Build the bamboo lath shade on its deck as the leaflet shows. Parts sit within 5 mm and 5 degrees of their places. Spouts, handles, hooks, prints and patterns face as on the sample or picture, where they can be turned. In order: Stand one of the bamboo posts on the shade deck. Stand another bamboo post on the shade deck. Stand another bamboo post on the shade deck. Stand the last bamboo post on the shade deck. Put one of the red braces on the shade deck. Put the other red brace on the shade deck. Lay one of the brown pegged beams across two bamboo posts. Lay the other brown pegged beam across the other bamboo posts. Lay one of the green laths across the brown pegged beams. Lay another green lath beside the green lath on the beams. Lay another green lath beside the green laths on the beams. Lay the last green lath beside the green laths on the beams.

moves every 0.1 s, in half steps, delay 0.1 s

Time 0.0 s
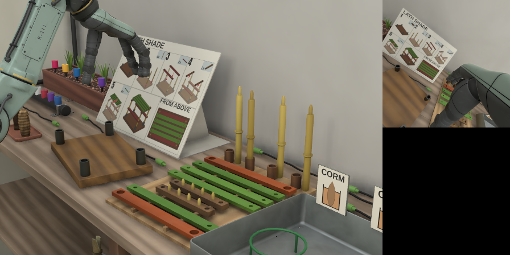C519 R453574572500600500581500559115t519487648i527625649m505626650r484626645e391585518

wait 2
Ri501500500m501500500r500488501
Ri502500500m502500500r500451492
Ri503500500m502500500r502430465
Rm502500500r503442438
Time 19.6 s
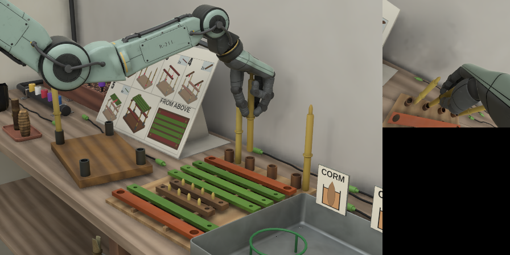C519 R535595579502600501589497545007t519543648i531568650m508569650r487551569e432560526

R438448487504492493500t501509497i499496499m500495498
R422462502506490489500t500508497m500496498
R409478517507488487500
R402488533510486485500
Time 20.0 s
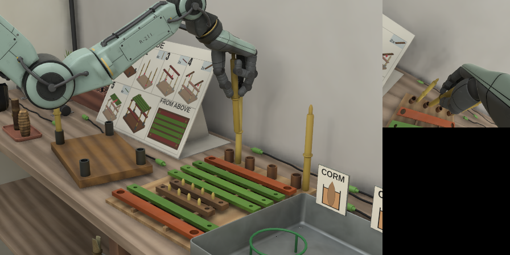C519 R521584578511599505586488550007t519543648i531568650m508569650r487551568e420571523

R398496544513484482500t501510497m500495498
R400504551513480482500t501511497i499495498
R404510556513478485500
R408514560512476489500
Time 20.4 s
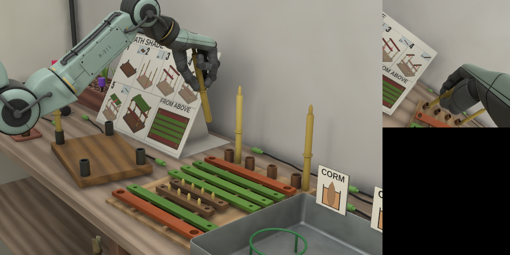C519 R503583587522596515577473558007t519543648i531568650m508569650r487551568e405579520

R411516563507476493500
R415514567503476500500
R418514570496476507500
R419514571488476511500
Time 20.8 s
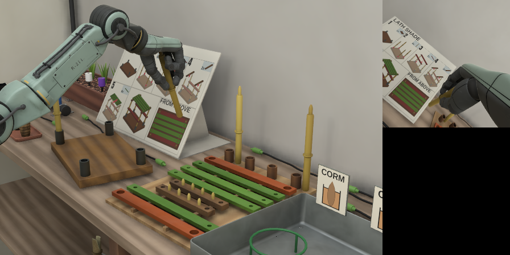C519 R481586603523594524563467570007t519543648i531568650m508569650r487551568e393584519

R420514573484478515500
R422514574481482515500
R422514574478484515500
R420512576480486514500
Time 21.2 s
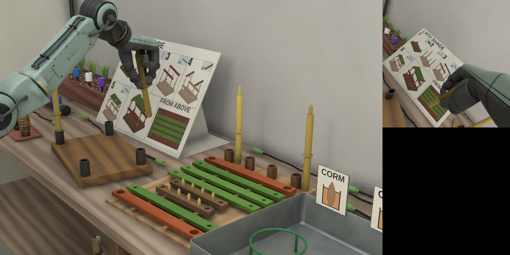C519 R462590618510598514554483582007t519543648i531568650m508569650r487551568e394580529

R422510574484488512500
R423510570487490510500
R432510559490492507500
R448512541
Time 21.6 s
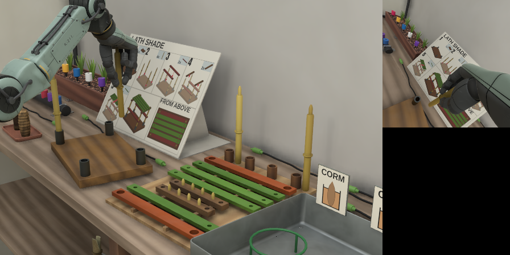C519 R445592634501600502548498588007t519543648i531568650m508569650r487551568e393576541

R467512523497498503500
R486506508
R499500501
hold
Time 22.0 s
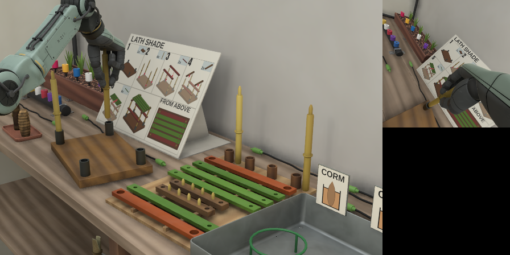C519 R439594638500600499546501589007t519543648i531568650m508569650r487551568e391575543

hold
R500508503
R498518504499500499500
R500520503
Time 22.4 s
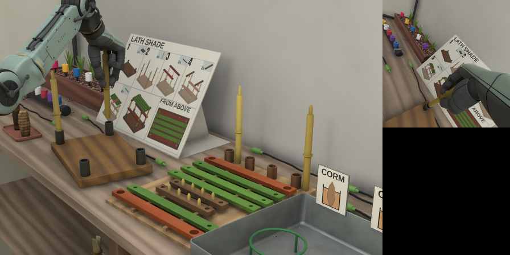C519 R439595639500600500546500589007t519543648i531568650m508569650r487551568e391576543

R501518501499500499500
R500516500
R499512499
R499506499t500510497i499496499m499494497
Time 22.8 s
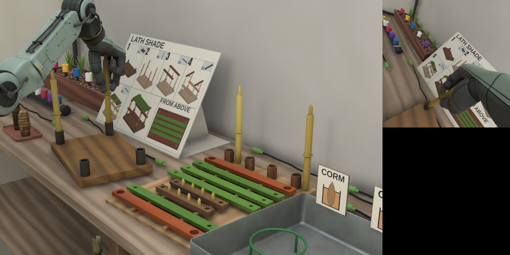C519 R439599639501600498546501589007t519543648i531568650m508569650r487551568e390576542

hold
R500504500500500500500
hold
R500506500
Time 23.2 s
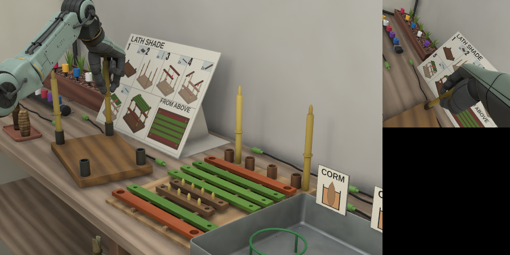C519 R439600639501600499546501589007t519543648i531568650m508569649r487551568e390576542

R500518500
R500534500
R500544500
R500548500
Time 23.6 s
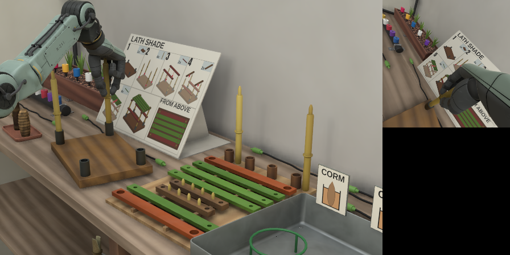C519 R439604639501600499546501589006t519543648i531568650m507569649r487551568e389577540

R500550500
R500550500
R499550499
R499560496t502513496i499496498
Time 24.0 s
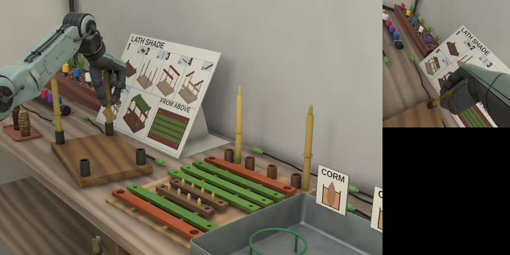C519 R439609639502600500546499589006t519542648i531567650m507567648r487551568e389578539

R499562499t502514496i499495498
R499556499m500496499
R500532497t502517495i499495498m500495499
R499506496
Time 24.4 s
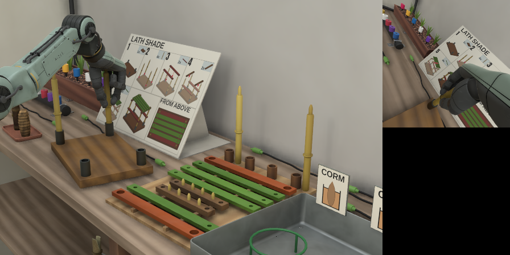C519 R439610639502600500547499589006t519541648i531566649m507567648r487551568e389578539

R499504499
R499504499t502515495m500495498
Rt502514495i498495498
Rt501512496m500496498
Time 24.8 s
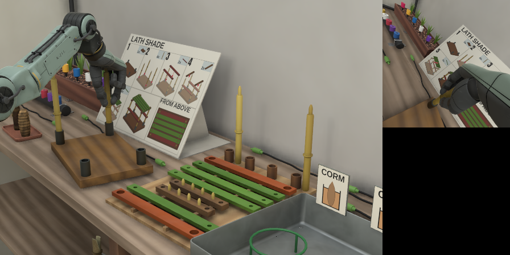C519 R439609639501600499546500589006t519543648i531568649m507568649r487551568e389578539

Ri499495498
hold
Ri499494498
Rt501510497i499496499m500496499
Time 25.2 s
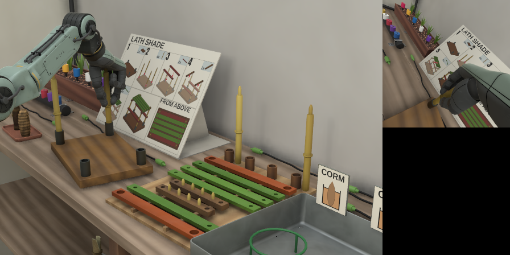C519 R439609639501600499546500589006t519543648i531568649m507568648r487551568e389578539

R500502500t500503499i499499499m500499499
R500498500t500499500i500501500m500501500
hold
Rt500499500
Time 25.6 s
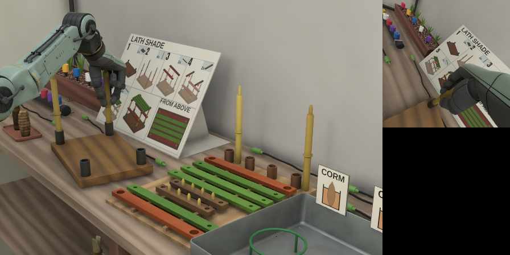C519 R439609639501600499546501589009t519541648i531569649m507569648r487551568e389578539

Rt500499500i500501500m500501500
Rt500497500i500503500m500503500
Rt500494500i500508500m500508500r500499503
Rt500491500i500512500m501514501r500498507
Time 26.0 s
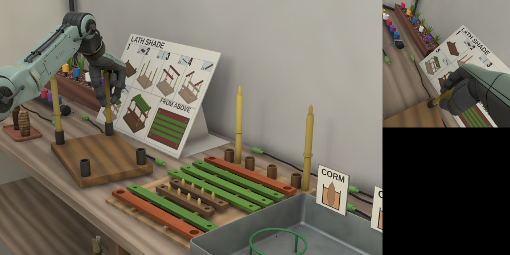C519 R439609639501600499546501589013t519539648i531572650m507571649r487551568e389578539

Rt500489500i500512500m501513501r500497508
Rt500488500i500511500m500512501r500499507
Ri500507500m500506500r500499505
Rm500503500r500500503
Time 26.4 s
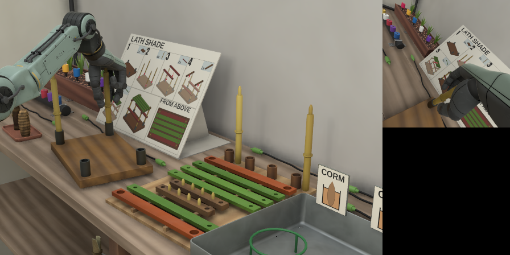C519 R439609639501600499546501589044t519525648i531587650m508588650r487549578e389578539

R500498500t501500500i499500500m500499500
R500478500t500498500i500503500m500502500r500500501
R500450500t500497500i500504500m500504500
R500426500
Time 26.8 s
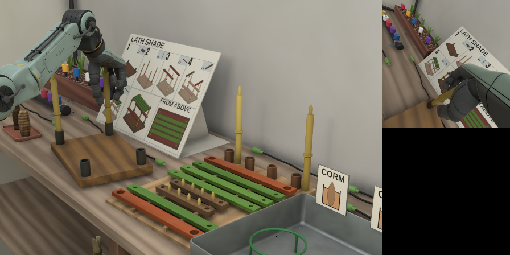C519 R439603639501600499546500589049t519522648i531591650m508590650r487548580e389577540

R500414500
R503420500
R507440499
R524462494501502499500
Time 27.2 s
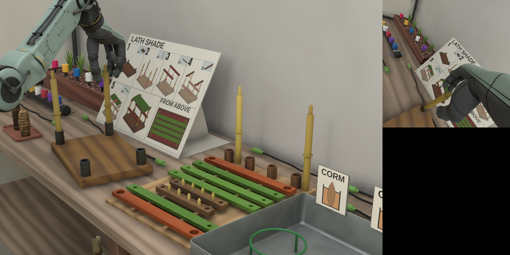C519 R439587639501600499546500589052t519521648i531592650m508592650r487548580e393573546

R547476486504504499500
R571484474507506496500
R590486467511508495500
R596488461514512492500
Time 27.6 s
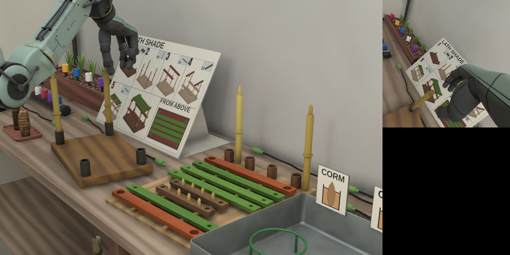C519 R454583634504600504550494586052t519521648i531592650m508592650r487548580e398573543

R596488459517516489500
R593492459519518488500
R592494454519520485500
R592494451515522486500
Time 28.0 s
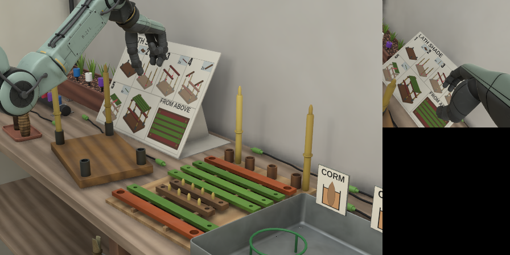C519 R475580625514598517560478577052t519521648i531592650m508592650r487548580e402575536

R590496450510524490500
R588496447503526497500
R588496444496526504500
R586492443491524511500
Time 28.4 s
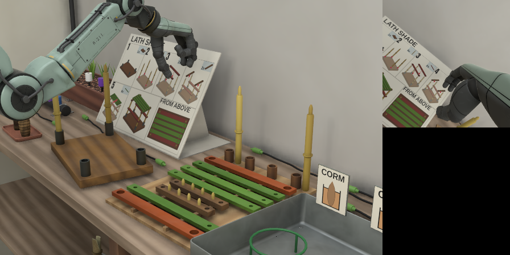C519 R495579614519597516573475564052t519521648i531592650m508592650r487548580e408573533

R586492440487522515500
R588490441487518518500
R588488444487514518500
R588488447488512514500
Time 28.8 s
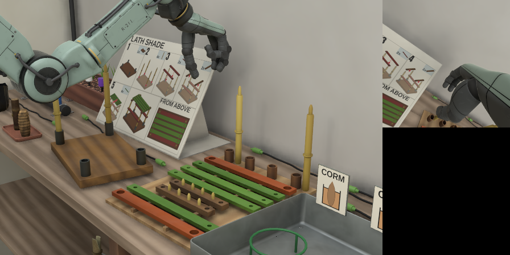C519 R514578600507600505583491555052t519521648i531592650m508592650r487548580e424563535

R585492453491510511500
R569500465494508508500
R547508477496504504500
R524510488499502501500
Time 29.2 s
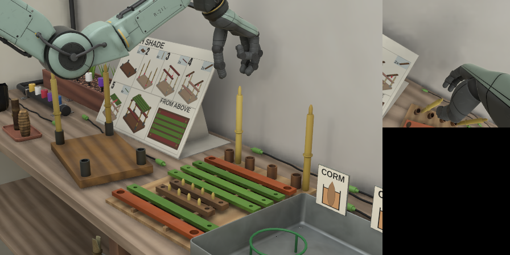C519 R529578592499600500587501550052t519521648i531592650m508592650r487548580e435552534

hold
hold
R499500501
hold
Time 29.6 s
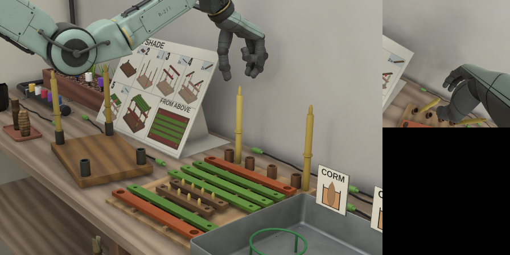C519 R530578591499600500587500550052t519521648i531592650m508592650r487548580e436551534

R500510500t500503500i500498500m500498500
R500534500t500507500i500494500m500494500
R501562501t500510500i500491500m500491500
R501582501500500497500t500511500i500490500m500489500
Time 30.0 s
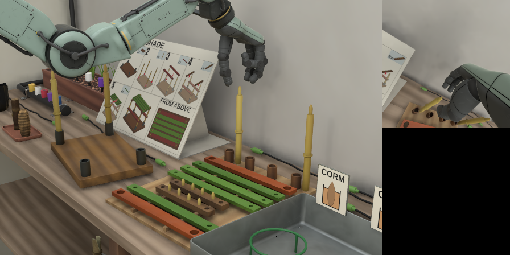C519 R531585591499600500587501550040t519527648i531587650m508587650r487548580e435553534

R499592501t500510500i500490500m500489500
R497596500t500509500i500489500m500489500
R499588499t500509500i500489500m500489500
R500572500t500500499i499500500m500499500
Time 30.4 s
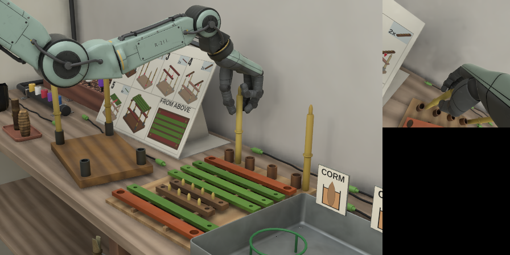C519 R531606591500600500587500550015t519539648i531573650m508573650r487548580e431558532

R500548500t501510497i499495498m500495498r500500498
R499524499t500500501i500498500m500498500r500501500
Rt500500501m500496500r500500501
Rt500503499i499500500m500498499r500500501
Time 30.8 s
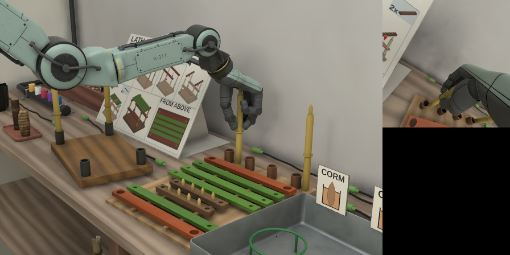C519 R530612591501600500587500550011t519541649i531571650m508570650r487549579e430558532

Rt502517493i498495497m500494496r500500497
Rt502520492i498493497m499493496
Rt502515494m499494497r500500496
Rt501515495r500500497
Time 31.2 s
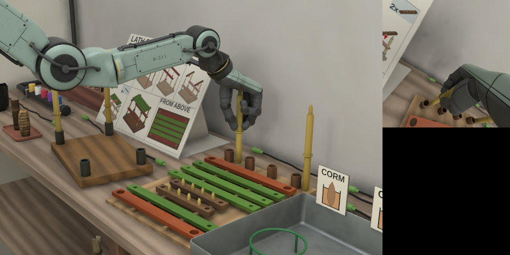C519 R531612591501600500587500550007t520544647i530571649m507569648r487549576e430559531

Rt501516495i499491497m500493498r500500497
Rr500500497
R500498500i499490497m500492497r500501497
R501478501
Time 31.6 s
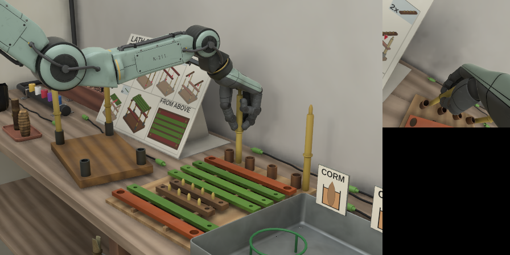C519 R531612591501600500587499550006t520544647i530571649m508568649r487549572e430559532

R500454500r500501497
R497442500
R496444498t501516495i499492498m500493498r500501497
R478452494501498499500t501515495
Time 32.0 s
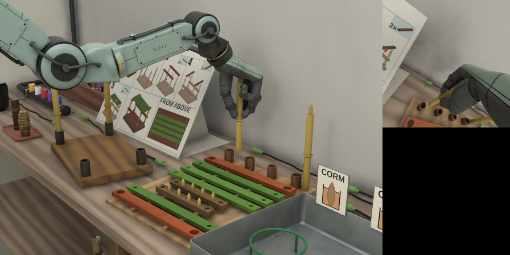C519 R530601591501600500587499550006t520544648i531570649m508568649r487550569e431558532

R457462486503498497500i499493498m500494498r500501498
R437476480503498494500r500501499
R427480478504496490500t501516494m499493496
R420488477506496489500
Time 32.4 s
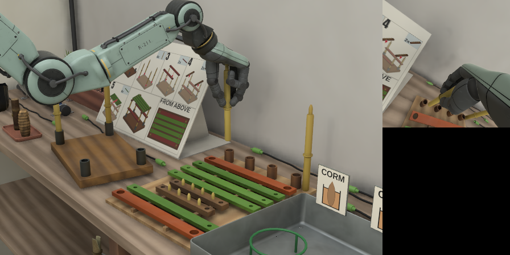C519 R520595588505600503586494551006t520544648i531570650m508568650r487551567e424565529

R414492474509494489500
R412498471510492488500
R409500471512492483500
R403502471512490483500
